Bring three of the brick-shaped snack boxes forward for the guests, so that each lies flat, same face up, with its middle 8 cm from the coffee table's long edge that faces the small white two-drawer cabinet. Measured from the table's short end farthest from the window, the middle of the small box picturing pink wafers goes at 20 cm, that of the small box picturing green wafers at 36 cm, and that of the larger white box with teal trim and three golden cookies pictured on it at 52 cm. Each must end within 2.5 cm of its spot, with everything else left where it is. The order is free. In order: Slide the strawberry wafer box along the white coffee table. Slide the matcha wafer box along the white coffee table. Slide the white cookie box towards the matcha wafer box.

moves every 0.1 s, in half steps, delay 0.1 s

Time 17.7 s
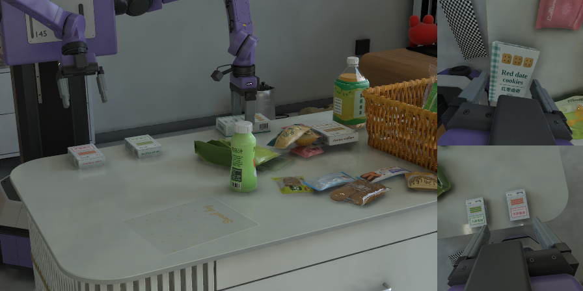C520 R411629694522587455410500456093e343535675 L516655735500600500533500406094e504559807

hold
hold
L500502498500500500487
hold
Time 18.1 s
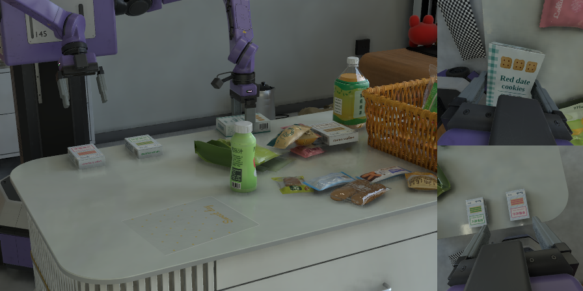C520 R410629694522587455410500456093e343535675 L516659735500600500533500406094e505559805

hold
hold
L500496500
L496474497
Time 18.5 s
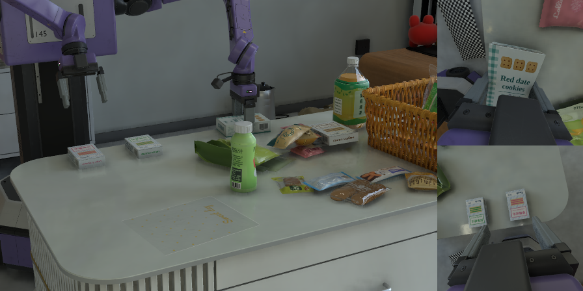C520 R410629694522587455410500456093e343535675 L516659735500600500533500406082e505559805

L491448495
L480430487e493490523
L473424480e494484515
L476444482e495482503
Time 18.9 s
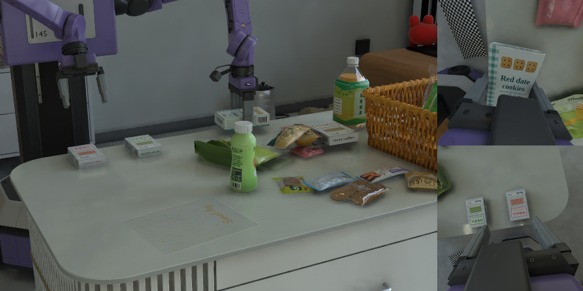C520 R411629694522587455410500456093e343535675 L515652734500600499533499406082e504558807

hold
hold
hold
L498498500
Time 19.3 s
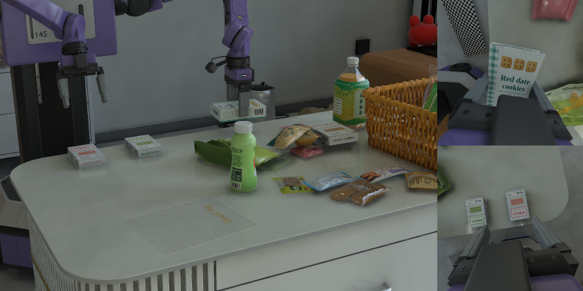C520 R411629694522587455410500456093e343535675 L513647732500600500533500406082e504556808

hold
hold
hold
L475494480500498500500
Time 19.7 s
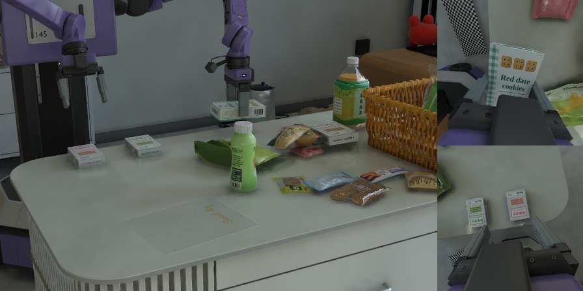C520 R411629694522587455410500456093e343535675 L512647732500600500533500406082e504556808

L447488460500496500500
L414486437500494500500e500444417
L393488420500492500500e495440394
L380500412500490500500e490446375
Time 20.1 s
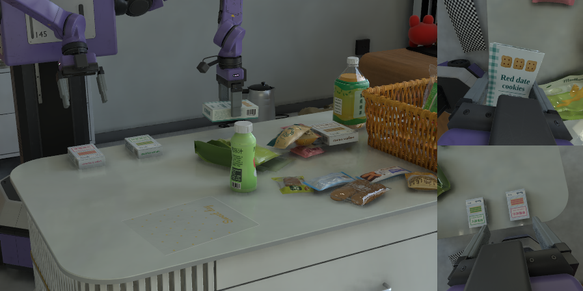C520 R411629694522587455410500456093e343535675 L507646728500600500535500406082e504551802

L378514411500490500500e482456364
L394540426498488502500e480478372
L419564444498490502500e484502388
L450574466498490502500e490518418
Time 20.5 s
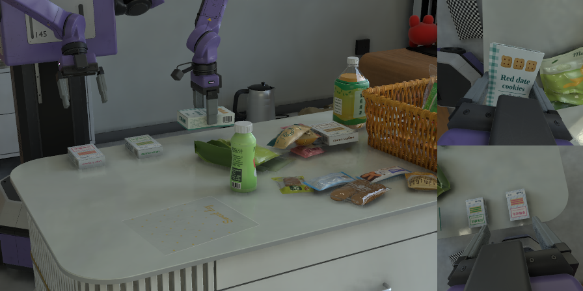C520 R410629694522587455410500456093e343535675 L488648714501600501540500409082e501543782

L476570482e496526443
L491550493e499522467
L498530498498498500512e502516486
L500514500e501508494
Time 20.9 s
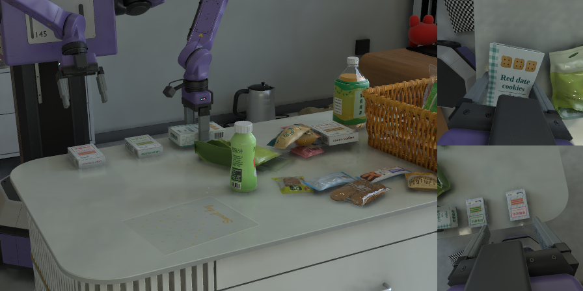C520 R411629694522587455410500456093e343535676 L483657711500600500543500410082e500546770

L500506500
hold
hold
hold
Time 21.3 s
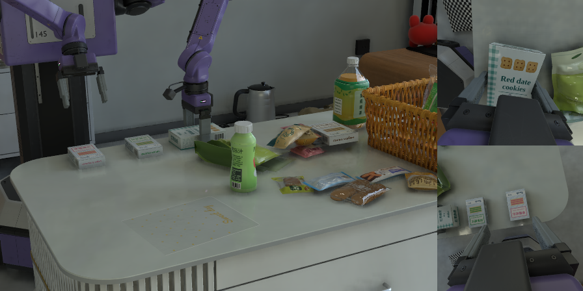C520 R410629694522587455410500456093e343535675 L483659711500600500544500410094e500547770

L500476500
L500448500
L502416502e498464544
L503394508e497458562
L504386525e498462581
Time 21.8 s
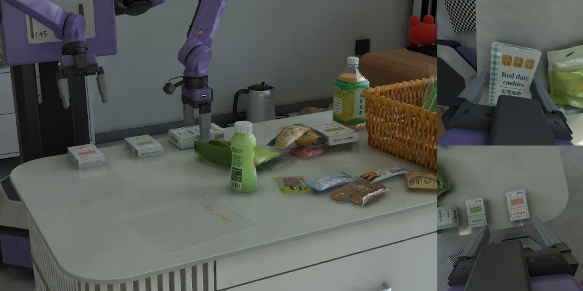C520 R411629694522587455410500456093e343535675 L483654711500600500544499410094e500544773

L508388544e500468599
L510404566e501482615
L512424581e500500621
L512448583e501516619
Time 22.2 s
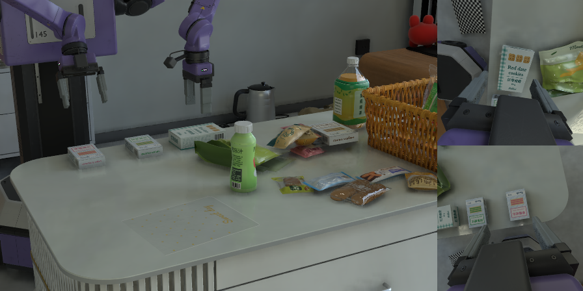C520 R410629694522587455410500456093e343535675 L484639714501600499544499410094e500539787

L511464574e499526603
L506480553
hold
hold
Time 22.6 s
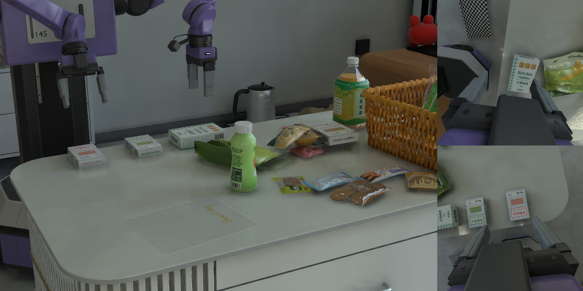C520 R411629694522587455410500456093e343535675 L486630727500600499544499410094e500542804

hold
hold
hold
hold
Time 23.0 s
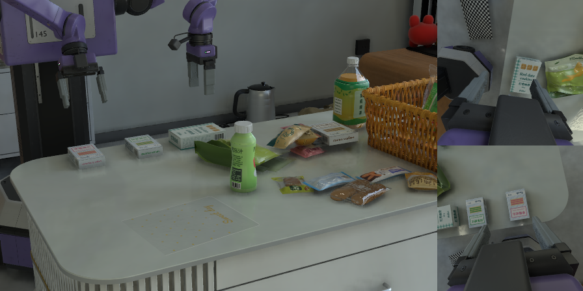C520 R410629694522587455410500456093e343535675 L486629729500600500544499410094e500542806

hold
hold
hold
hold
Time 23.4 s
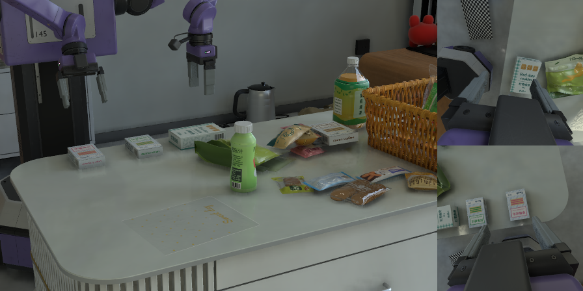C520 R410629694522587455410500456093e343535675 L487629729500600500544500410094e500542805

hold
hold
hold
hold
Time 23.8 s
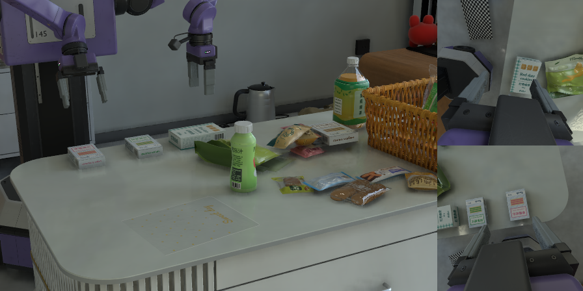C520 R410629694522587455410500456093e343535675 L487629729500600500544500410094e500542805

done
